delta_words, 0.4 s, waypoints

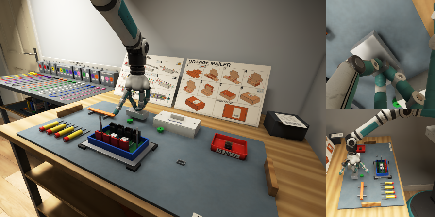R -99 270 652, 0 100 0, 90 0 -45, 4, tips 0 -10 146, 101 -33 139, 6 8 146, -6 8 147, -102 -33 139. Base. Camera 338, 2 38 92, 100 -5 0

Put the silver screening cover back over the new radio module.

R left 5 up 33 near 34 tipaway 0 open 8t500525482i498501501m486482484r514481483l501500501 B500500500
